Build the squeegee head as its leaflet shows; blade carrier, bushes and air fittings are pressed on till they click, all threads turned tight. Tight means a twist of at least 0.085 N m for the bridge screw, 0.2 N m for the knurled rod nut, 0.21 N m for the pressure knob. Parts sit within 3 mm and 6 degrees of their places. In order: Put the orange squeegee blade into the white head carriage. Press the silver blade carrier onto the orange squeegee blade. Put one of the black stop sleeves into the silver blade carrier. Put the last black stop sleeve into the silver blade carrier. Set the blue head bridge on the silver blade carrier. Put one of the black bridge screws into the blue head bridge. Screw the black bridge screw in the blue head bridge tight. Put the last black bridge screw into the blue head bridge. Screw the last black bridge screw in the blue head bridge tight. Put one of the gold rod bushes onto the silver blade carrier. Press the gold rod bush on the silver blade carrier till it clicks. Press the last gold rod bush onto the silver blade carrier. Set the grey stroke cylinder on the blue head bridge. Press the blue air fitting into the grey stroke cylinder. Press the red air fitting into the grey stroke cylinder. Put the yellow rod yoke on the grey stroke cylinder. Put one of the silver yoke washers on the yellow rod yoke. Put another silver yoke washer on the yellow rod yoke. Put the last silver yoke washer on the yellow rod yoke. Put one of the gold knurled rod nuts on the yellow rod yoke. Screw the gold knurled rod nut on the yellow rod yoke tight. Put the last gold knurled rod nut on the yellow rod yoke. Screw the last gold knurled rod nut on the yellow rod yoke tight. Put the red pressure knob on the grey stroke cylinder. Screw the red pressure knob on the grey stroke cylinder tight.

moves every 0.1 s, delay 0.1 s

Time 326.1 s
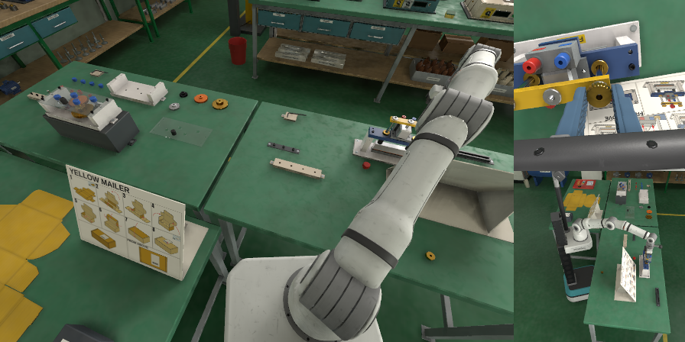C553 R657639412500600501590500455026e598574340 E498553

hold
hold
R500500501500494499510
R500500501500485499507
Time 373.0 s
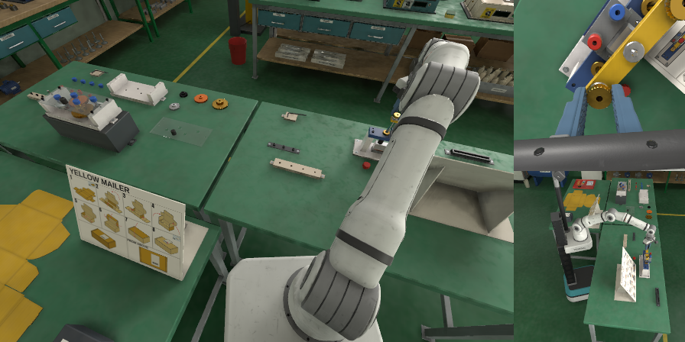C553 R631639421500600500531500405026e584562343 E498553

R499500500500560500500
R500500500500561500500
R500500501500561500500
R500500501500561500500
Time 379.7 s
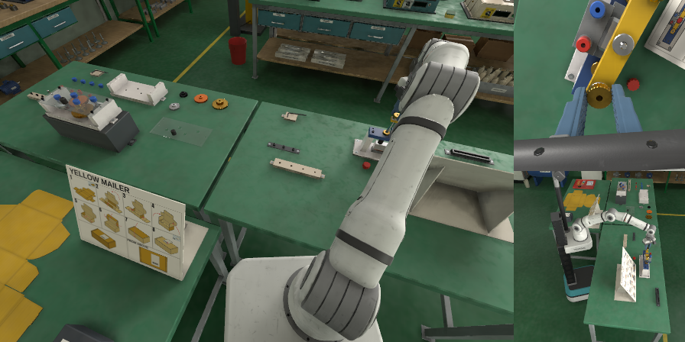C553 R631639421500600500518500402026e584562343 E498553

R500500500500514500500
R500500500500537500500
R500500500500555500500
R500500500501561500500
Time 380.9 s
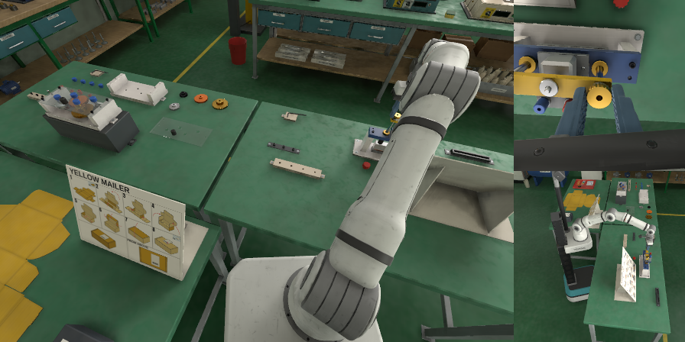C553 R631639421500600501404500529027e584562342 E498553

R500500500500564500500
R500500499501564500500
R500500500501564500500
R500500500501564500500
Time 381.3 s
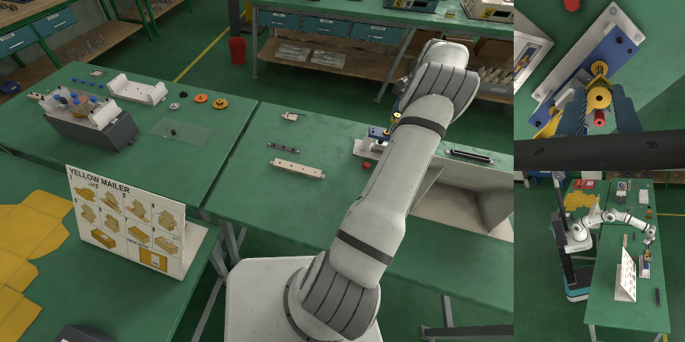C553 R631639421500600501461500592027e584562343 E498553

R500500500500564500500
R500500500500564500500
R500500500501564500500
R500500500501564500500
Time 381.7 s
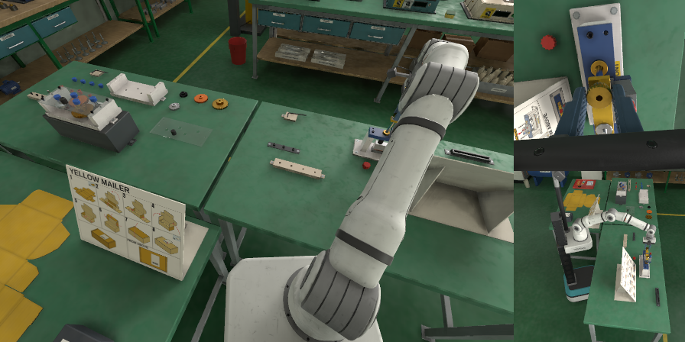C553 R631639421500600500545500589027e584562343 E498553

R500500500501564500500
R500499500501564500500
R500499500501564500500
R500499500500564500500
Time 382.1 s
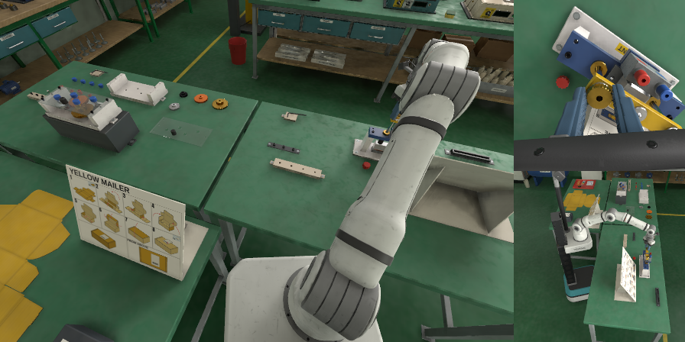C553 R631639421500600501597499523027e584562342 E498553

R500500500500551500500
R500500500500528500500
hold
hold
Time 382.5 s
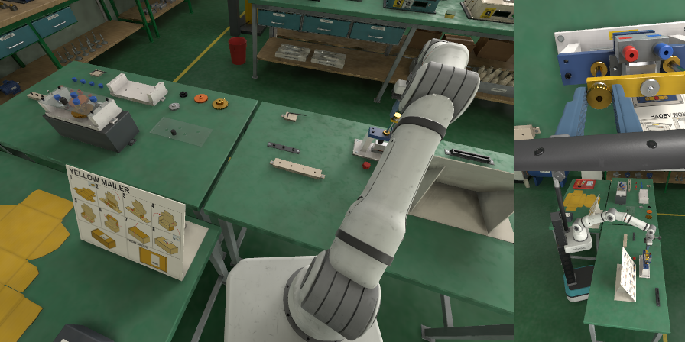C553 R631639421500600500594500467026e584562343 E498553

hold
R500500499500501500522
hold
hold
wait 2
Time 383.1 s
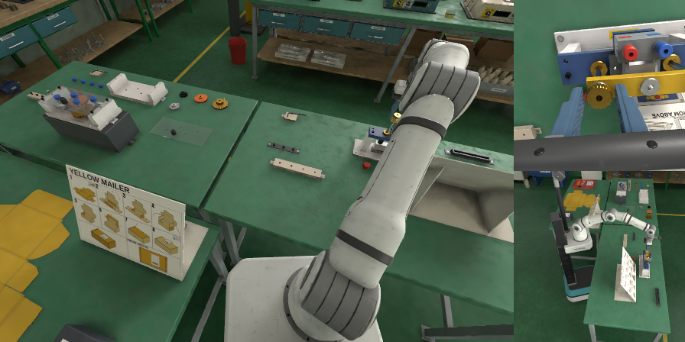C553 R631639421500600500594500466037e584562342 E498553

hold
R500499500
R500498500
R500494500
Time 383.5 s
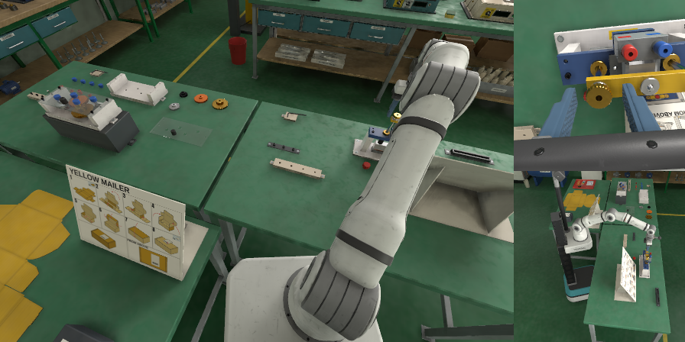C553 R631639421500600500594500466048e584562342 E498553

R500488500
R499482499500499500500
R498477498500498500500
R496476495500491500500
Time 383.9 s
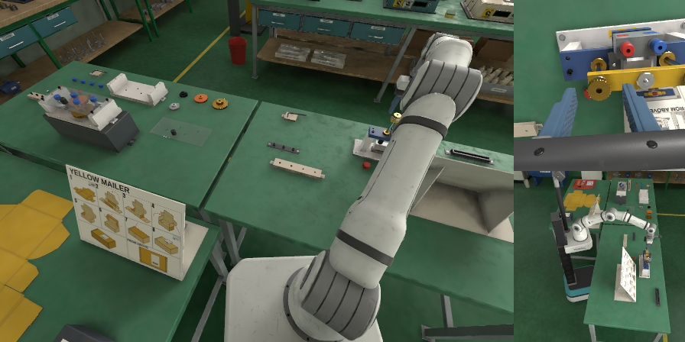C553 R631634421500600500594500467048e584561342 E498553

R493480490500482500500
R488487483500471500500
R484493477500462500500
R482498475500456500500
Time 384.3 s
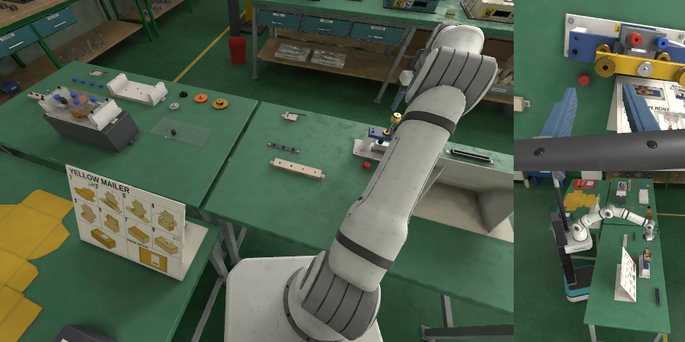C553 R627627416500600501600500496048e581553338 E498553

R481501474499453500500
R483506477499452500500
R486512481500451500500
R491520486500451500500
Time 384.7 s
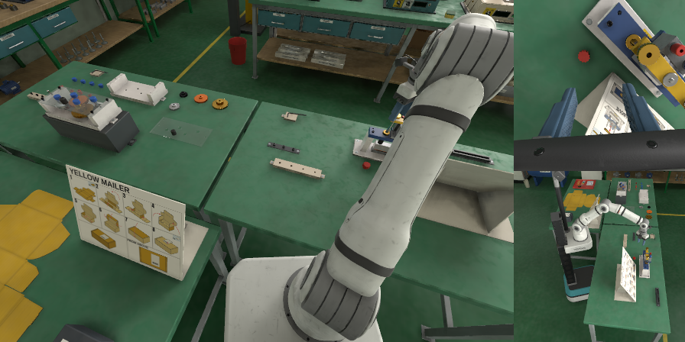C553 R621628406501600501582499557048e576542330 E498553

R494527491499451500500
R496532494499451500500
R497534495499450500500
R498533495500450500500
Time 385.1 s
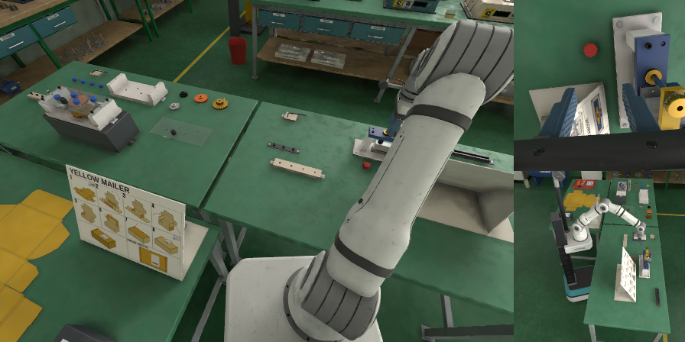C553 R618640403500600501527499596048e575541329 E498553

R497533495500450500500
R497534496500451500500
R497534496500450500500
R497534496500450500500
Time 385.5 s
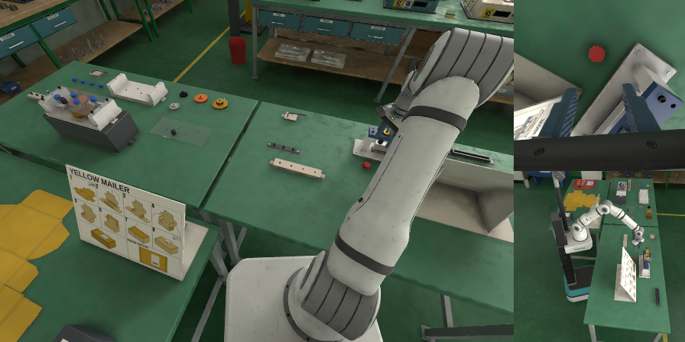C553 R617653401500600501460499592048e577544332 E498553

R497533496500451500500
R497531496499455500500
R497526497500462499500
R498519498500472499500
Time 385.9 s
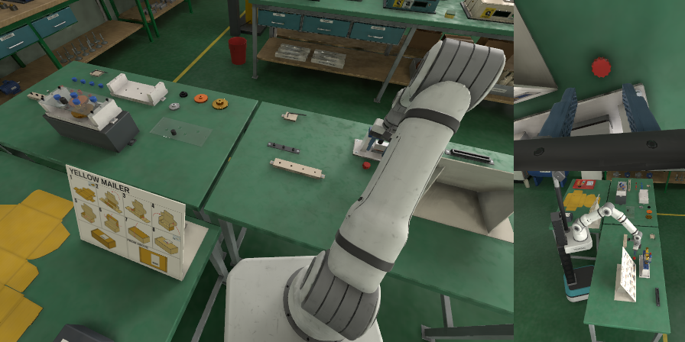C553 R616666399500600500412500548048e579549336 E498553

R499511498500483500500
R500505499500492500500
R500501499500497500500
hold
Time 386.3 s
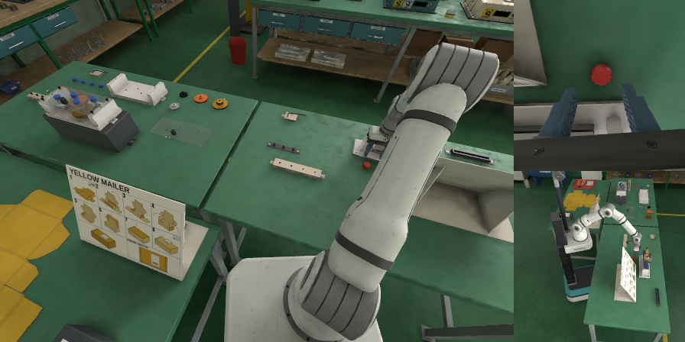C553 R616671399500600501404500528048e580552337 E498553

R500499500
hold
R500501500
R500505500
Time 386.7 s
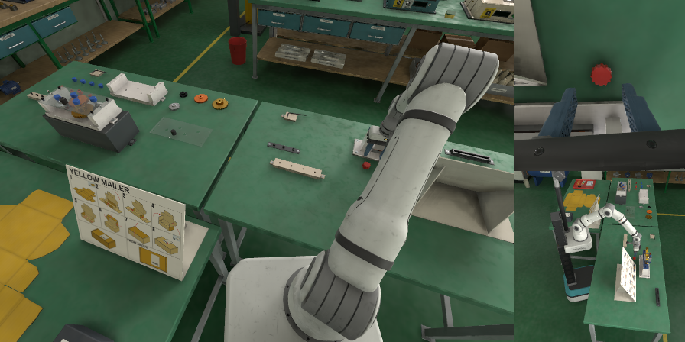C553 R616671399500600500404500528048e580552337 E498553

R500510501
R500520502
R499528502500501500500
R499531501
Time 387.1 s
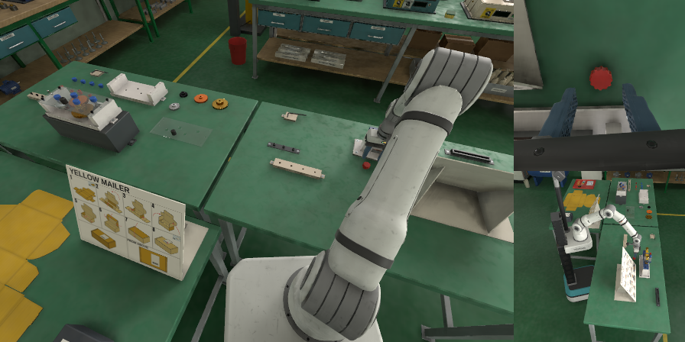C553 R616676399500600500404500528048e581554339 E498553

R500527500
R500519500
R500511500
R500505500
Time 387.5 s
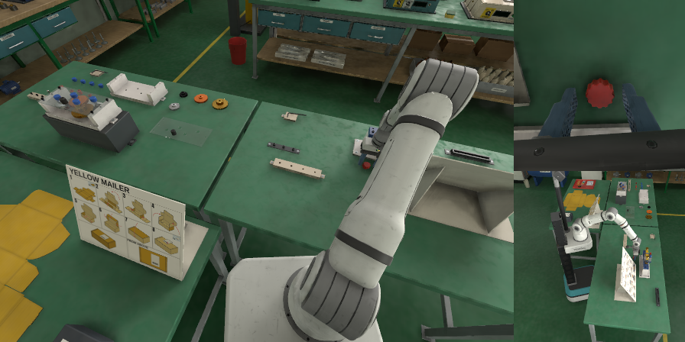C553 R615686400500600500404500529048e583561343 E498553

hold
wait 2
R500500500500500500460
R500500500500500500460
R500500500500500500460
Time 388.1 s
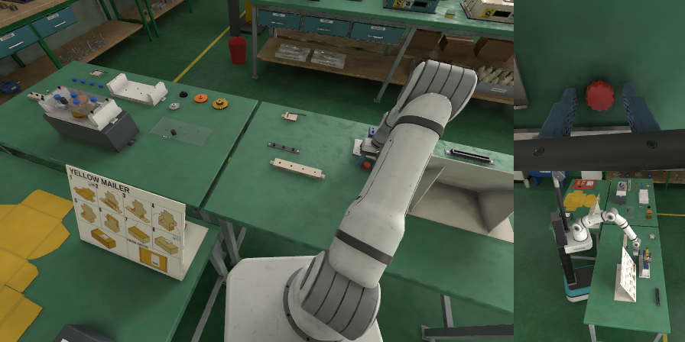C553 R615687400500600500404500529047e583561343 E498553

R500499500500500500462
hold
hold
hold
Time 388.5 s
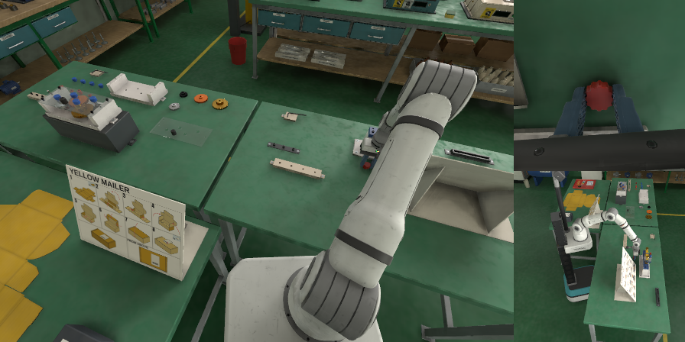C553 R615687400500600500404500529028e583561343 E498553

R500498500
R500493500
R500485500500499500500
R500474500500495500500
R500462499500490500500
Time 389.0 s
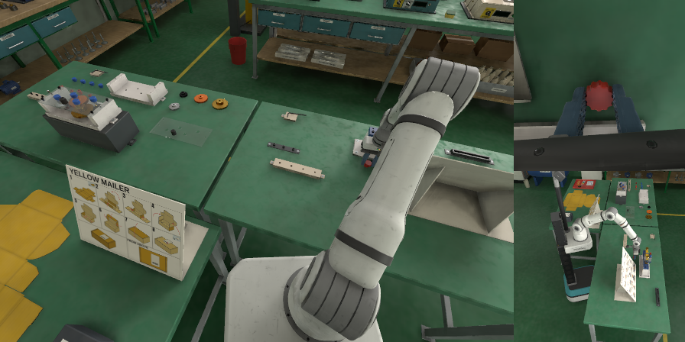C553 R615683400500600500404500527028e582560342 E498553

R499451499500483500500
R499442499500477500500
R500437500499472500500
R500435500499469500500
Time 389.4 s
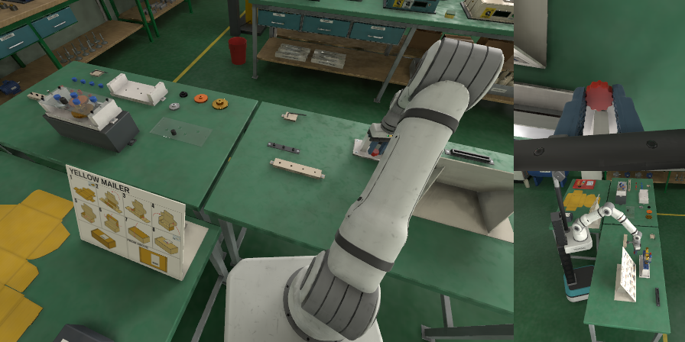C553 R615663400501600501400501502028e579549336 E498553

R500434500499467501500
R500434500500467501500
R502437501500467500500
R504442502500466500500
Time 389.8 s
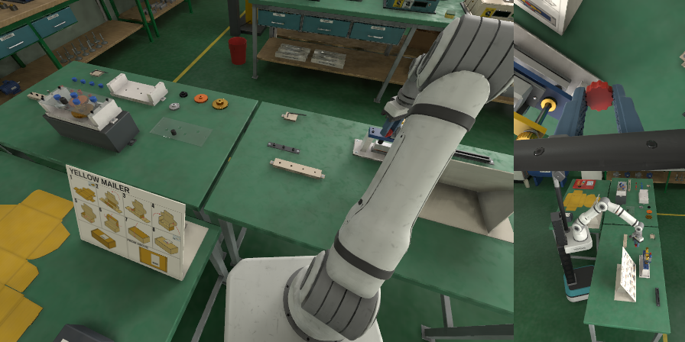C553 R615636400500600501409500458028e574539327 E498553

R510454506499463500500
R518469510499460500500
R525485515500457500500
R530497518500454500500
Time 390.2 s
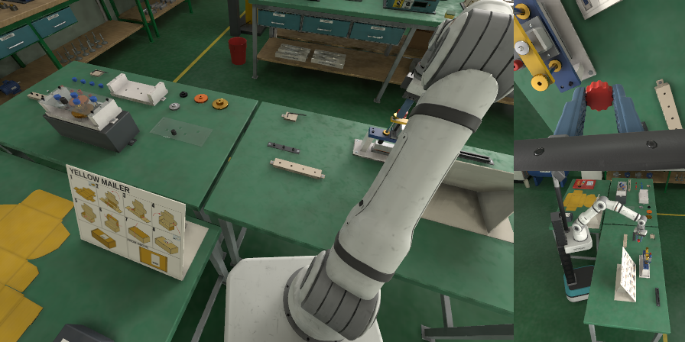C553 R620619402500600500443500418028e573536325 E498553

R532504519500452500500
R533509519500452499500
R532512518500452500500
R530514518500453500500
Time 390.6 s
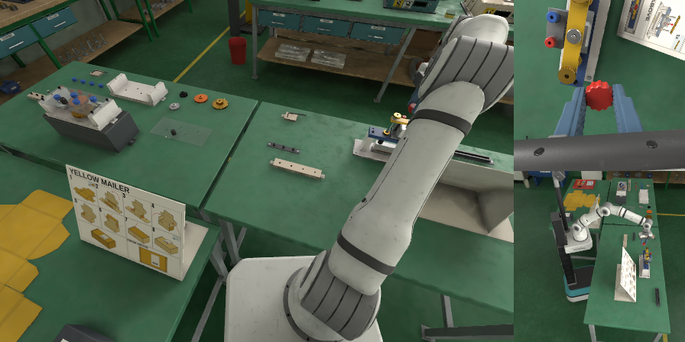C553 R633621410500600500505500400028e581547332 E498553

R527517516501459500500
R522521513501468499500
R514521508501479499500
R507520504500489500500
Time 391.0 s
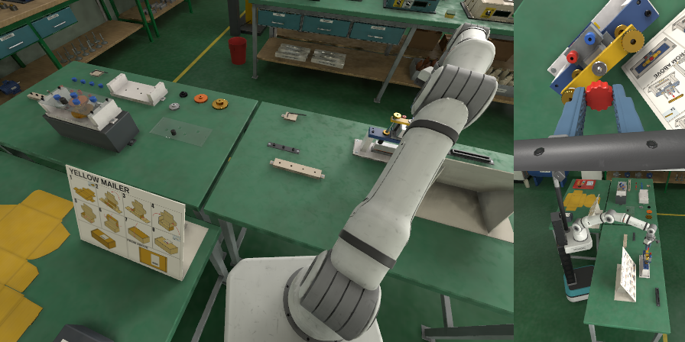C553 R642628416500600500555500416028e589562339 E498553

R503515501500496500500
R501510500
hold
hold
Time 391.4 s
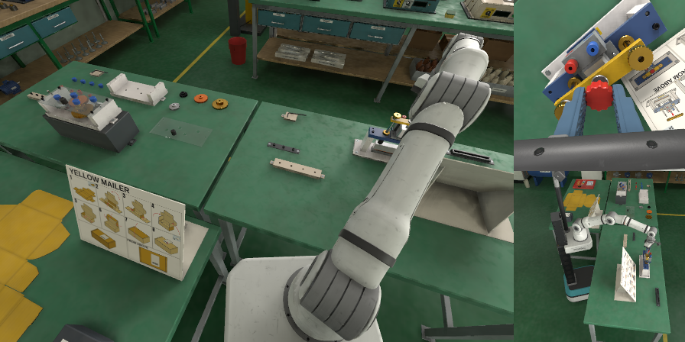C553 R644634417500600500560500420028e591566341 E498553

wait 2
R500501499
R500503499
R500505499
R500505500
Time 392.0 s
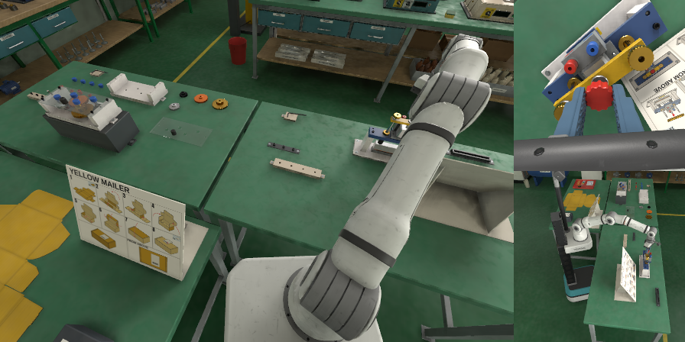C553 R644635417500600500560500420028e591566341 E498553

R500504500
R500503500
hold
hold
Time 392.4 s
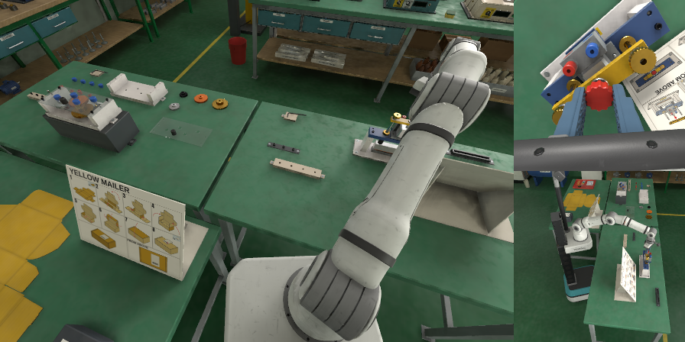C553 R644636417500600501560501420028e591566341 E498553

R500501500500524500500
R500501500500549500500
R499501500500563500500
R499501500500564500500
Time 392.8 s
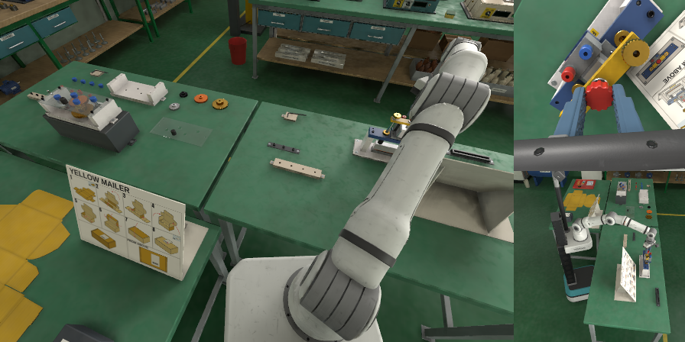C553 R644636417500600501532501405028e591566341 E498553

R499501500500565500500
R500501500500565500500
R500501500500564500500
R500501500500564500500
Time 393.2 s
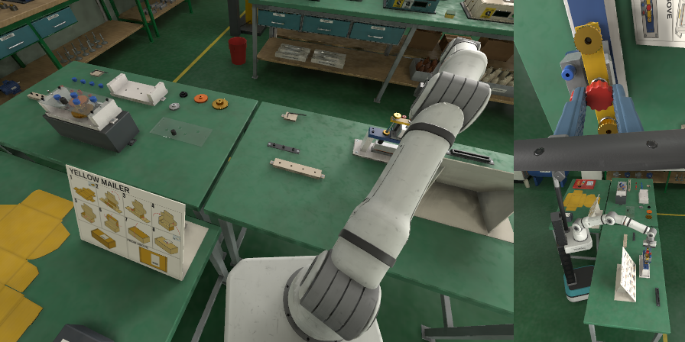C553 R644636417500600501447501415028e591566341 E498553

R500501500500564500500
R500501500500564500500
R500501500500564500500
R500501500500565500500
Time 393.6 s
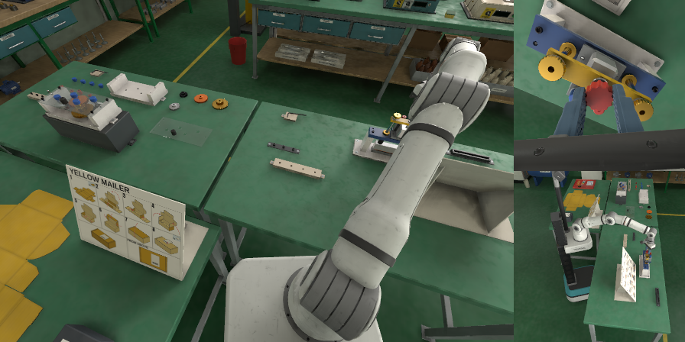C553 R644636417500600500401500487028e591566341 E498553

R500501500501565500500
R500501500501564500500
R500501500501564500500
R500501501500564500500
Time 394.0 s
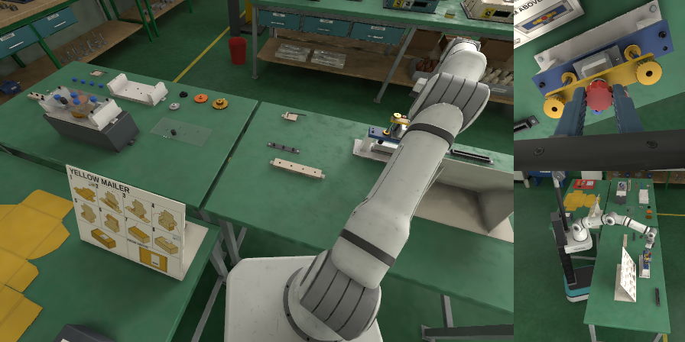C553 R644636417500600500428500569028e591566341 E498553

R500501501501564500500
R500501500501564500500
R500501500501564500500
R500501500501564500500
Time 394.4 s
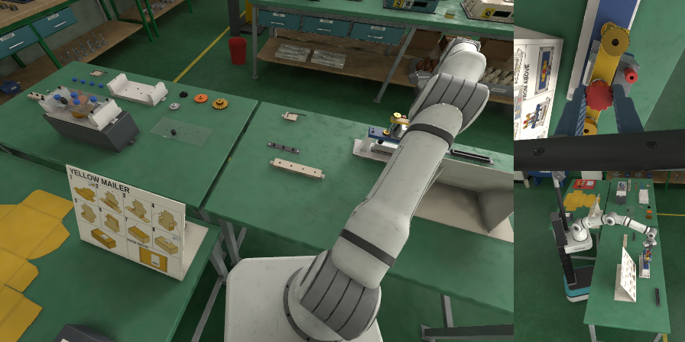C553 R644637417500600500508500600028e591567341 E498553

R500501500501564500500
R500501500501565500500
R500501500501565500500
R500501500500564500500
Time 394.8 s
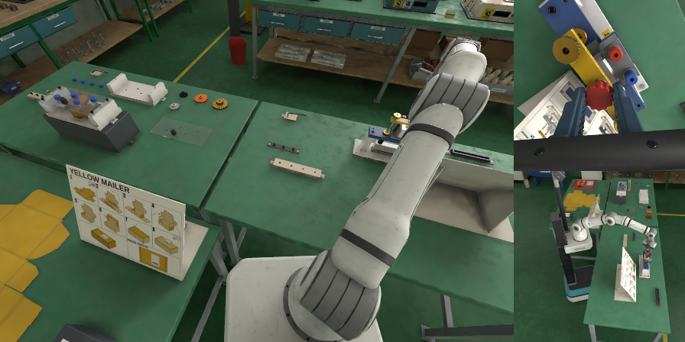C553 R644637417500600500583500556028e591566341 E498553

R500501500500564500500
R500501500500560499500
R500501500501539499500
R500501500500516499500
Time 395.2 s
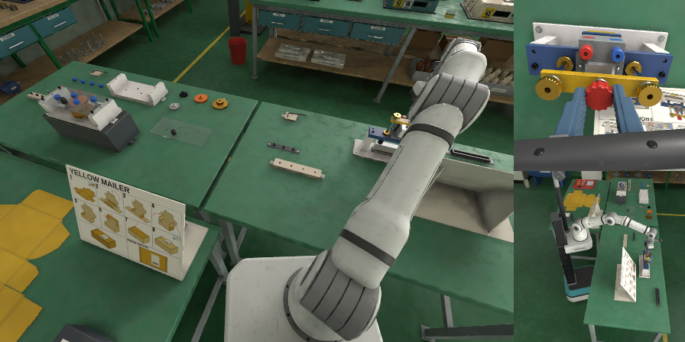C553 R644637417499600500596501473028e591566341 E498553

R500501500500503499500
hold
hold
R500501500500493499510
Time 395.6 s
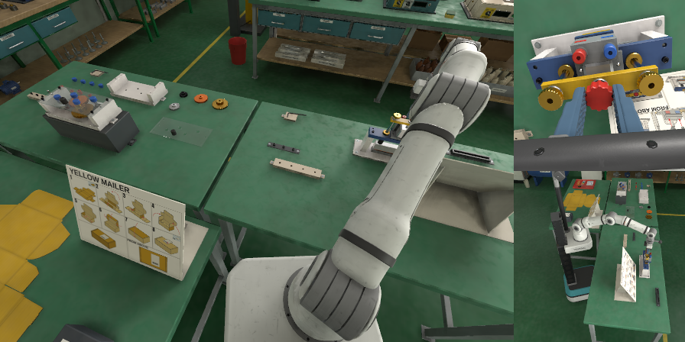C553 R644637417500600501591501459028e591566341 E498553

R500501500500484499508
R501500500500466499500
R501499500500448500500
R501499500500438500500
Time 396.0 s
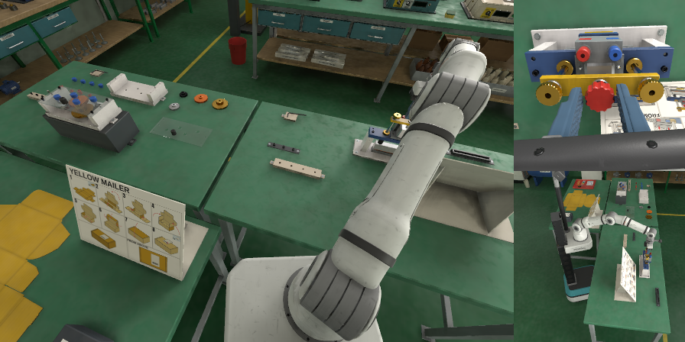C553 R644637417500600501598500480036e591566341 E498553

R500500500500436500500
R500499500500436500500
R500499500500436500500
R500499500500436500500
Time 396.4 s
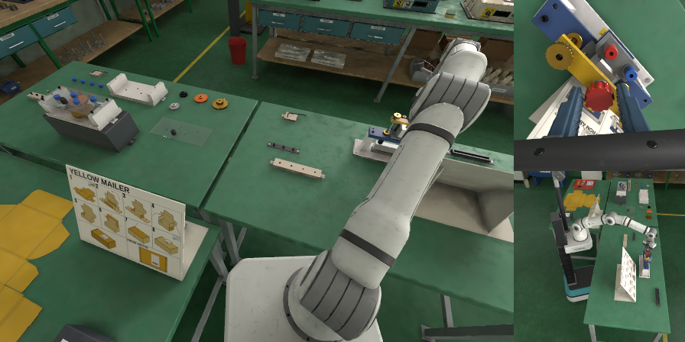C553 R644637417500600501578500562036e591566341 E498553

R500499500500436500500
R500499500500436500500
R500500500500436500500
R500500500500436499500
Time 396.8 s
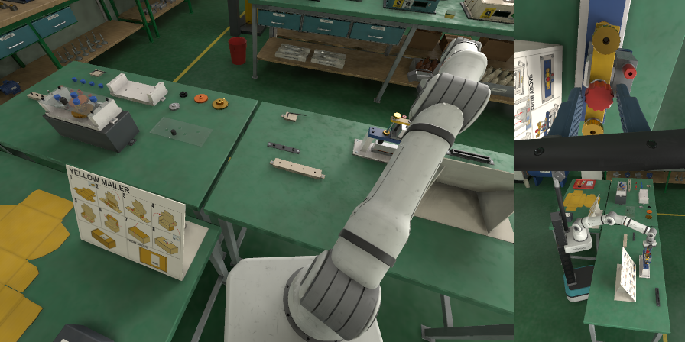C553 R644636417500600501501499600036e591566341 E498553

R500500500500436499500
R499499500500436500500
R500500500499436500500
R500500500499436500500
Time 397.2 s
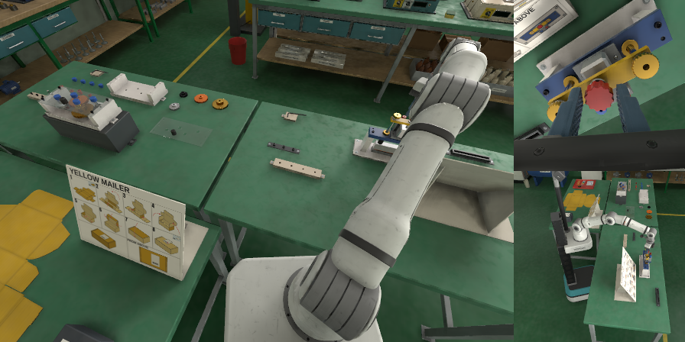C553 R644637417500600501423499564036e591566341 E498553

R500500500500436499500
R499499500500436500500
R500499499500436500500
R500500500500436500500
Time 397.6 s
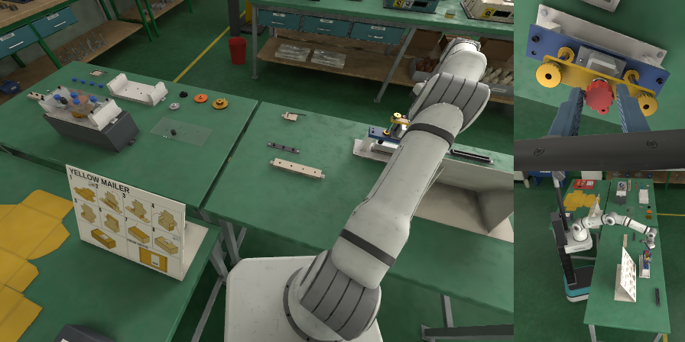C553 R644636417500600501402500480036e591566341 E498553

R500500499500436500500
R499500499500436499500
R500500500500436499500
R500500500500436500500
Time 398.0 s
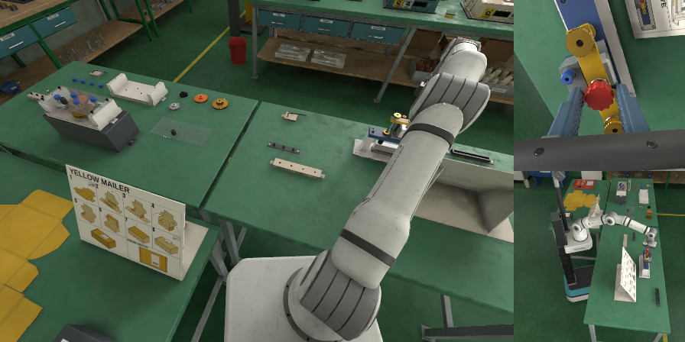C553 R644637417500600501453500412036e591566341 E498553

R500500500499436500500
R500500500500436500500
R500499500500440500500
R500499499500461500500
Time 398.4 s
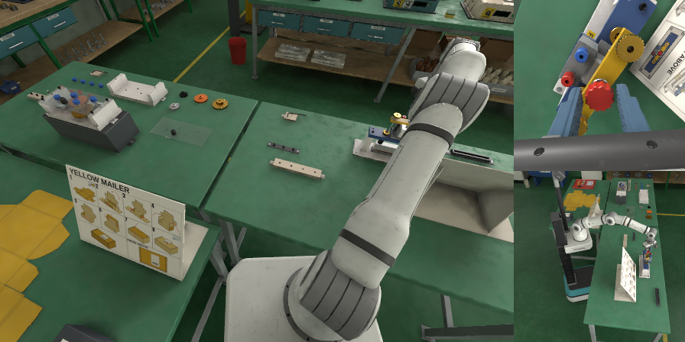C553 R644637417500600500539500408036e591566341 E498553

R500500499500484500500
hold
hold
hold
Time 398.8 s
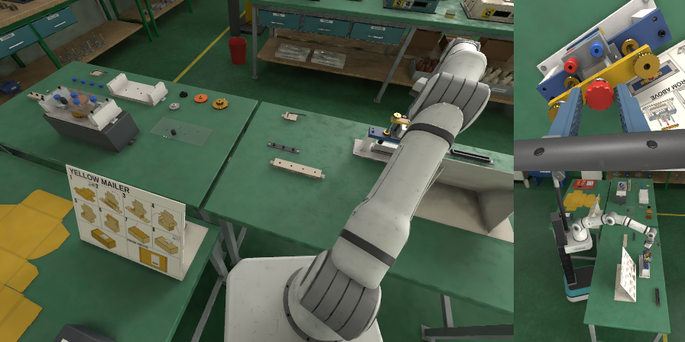C553 R644637417500600500568500427036e591566341 E498553

R500499500500500500465
hold
hold
hold
hold
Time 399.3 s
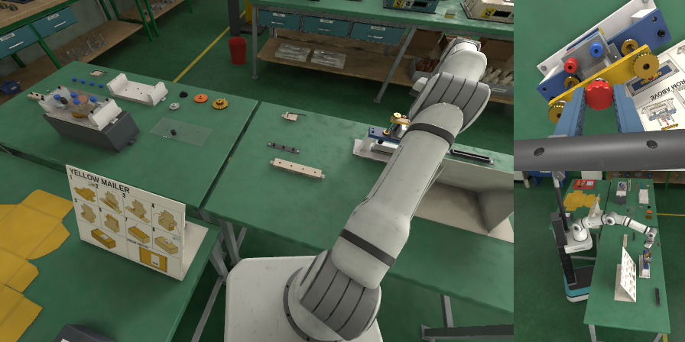C553 R644636417500600500568500427028e591566341 E498553

hold
R500500500500513500500
R500500500500535500500
R500500500500553500500
R500500500500559500500
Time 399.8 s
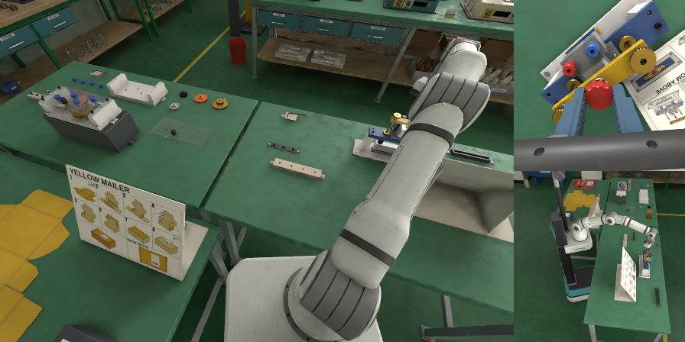C553 R644636417500600500552500415027e591566341 E498553

R500500500500560500500
R500500500500560500500
R500500500500561500500
R500500500500561500500
